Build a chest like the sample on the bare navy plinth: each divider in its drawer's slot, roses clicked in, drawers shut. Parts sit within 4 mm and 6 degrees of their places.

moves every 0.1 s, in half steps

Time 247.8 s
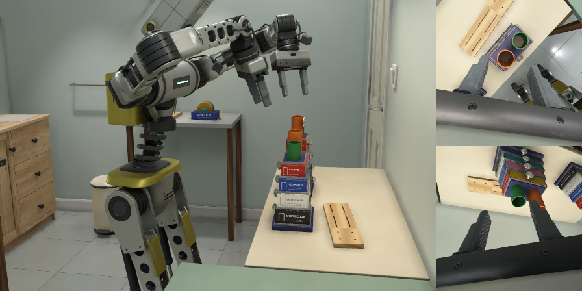C513 R532554605533594512466500594056e469515544 L558549632512594468406500466056e544512720

L499432498e488472490
L500454500
L500476500
hold
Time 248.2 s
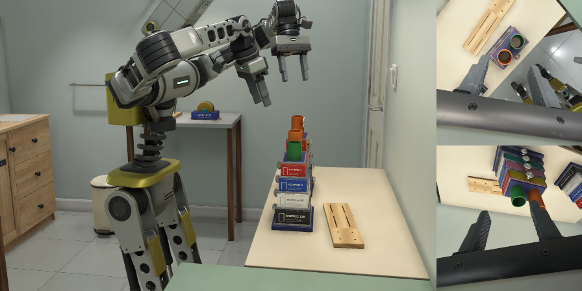C513 R532554605533594512466500594056e469515544 L558540632512594468406500466056e543508719

hold
hold
hold
hold
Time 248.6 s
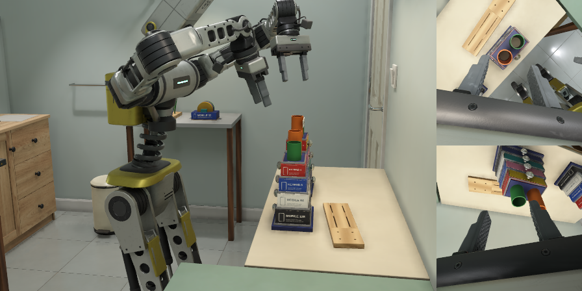C513 R532554605533594512466500594056e469515544 L558540632512594468406500466056e543508719

hold
hold
hold
hold
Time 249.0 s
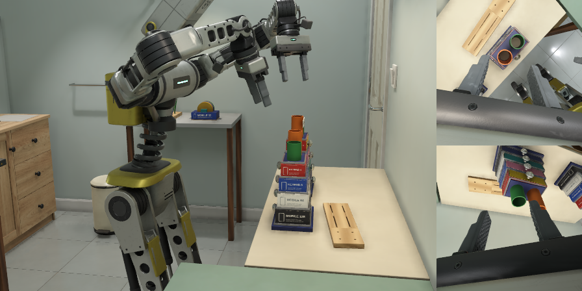C513 R532554605533594512466500594056e469515544 L558540632512594468406500466056e543508719

done
